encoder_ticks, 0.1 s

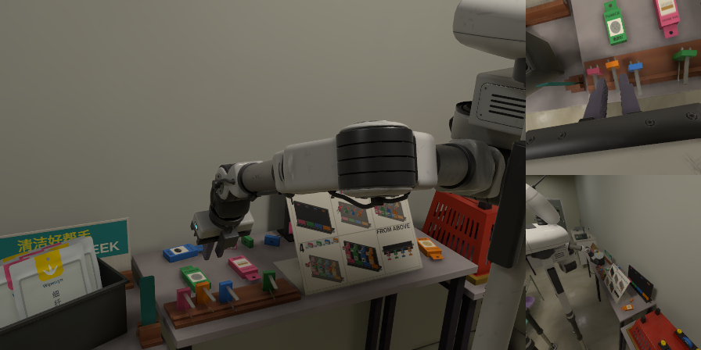R joints -98 106 109 118 84 37 -2, 659 260 159, 47 -13 -87, -26 -96 0, 18. Torso joints 630. Base. Camera -145 892 702, 68 -65 -34, -68 -73 4
937,3257,3284,3393,3007,2468,2028,18,630,0,0,2048

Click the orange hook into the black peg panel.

962,3218,3353,3375,3095,2425,1980,18,630,0,0,2048
